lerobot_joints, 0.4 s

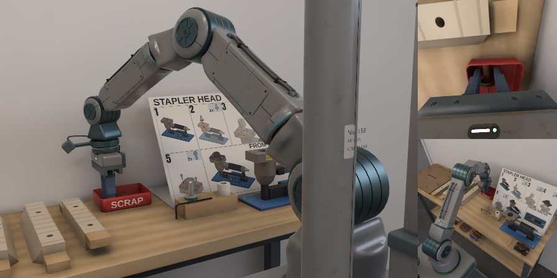R joints -9 47 15 77 -13 59 116, 646 181 23, -1 -1 -100, 100 0 -1, 26. Torso joints 417. Camera -392 457 355, 87 -47 -18, -48 -88 -3
{"j1.pos": -8.5, "j2.pos": 46.9, "j3.pos": 14.8, "j4.pos": 76.5, "j5.pos": -13.2, "j6.pos": 58.7, "j7.pos": 115.7, "grip.pos": 24, "t1.pos": 416.7}

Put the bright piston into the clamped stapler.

{"j1.pos": -8.5, "j2.pos": 45.4, "j3.pos": 14.9, "j4.pos": 75.7, "j5.pos": -12.7, "j6.pos": 60.9, "j7.pos": 115.3, "grip.pos": 24, "t1.pos": 416.9}
